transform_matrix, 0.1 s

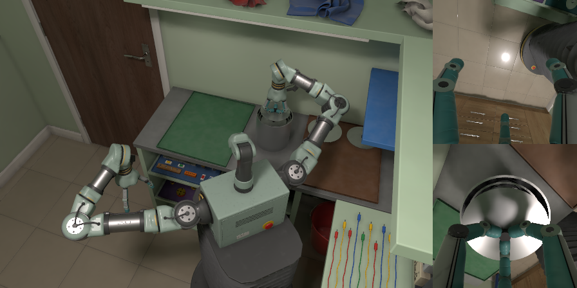R 428 -368 198, 0 0 -100, -82 58 0, 12, tips 0 -14 131, 13 7 131, -11 6 131. L 294 369 142, 0 0 -100, 0 -100 0, 142, tips 0 82 147, 71 -41 147, -71 -41 147. Base. Camera -634 352 1351, 63 -25 -74, -39 -92 -3
right matrix: -0.577 -0.817 0.004 0.428 -0.817 0.577 0.002 -0.368 -0.004 -0.002 -1.000 0.198; gripper: 0.012; thumb: 0.000 -0.014 0.131; index: 0.013 0.007 0.131; middle: -0.011 0.006 0.131
left matrix: 1.000 0.002 -0.002 0.294 0.002 -1.000 0.000 0.369 -0.002 0.000 -1.000 0.142; gripper: 0.142; thumb: 0.000 0.082 0.147; index: 0.071 -0.041 0.147; middle: -0.071 -0.041 0.147
base: 0.000 0.000 0.000

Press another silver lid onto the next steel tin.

right matrix: -0.577 -0.817 0.004 0.429 -0.817 0.577 0.003 -0.367 -0.005 -0.001 -1.000 0.187; gripper: 0.000; thumb: 0.000 -0.002 0.123; index: -0.004 -0.004 0.116; middle: 0.005 -0.003 0.117
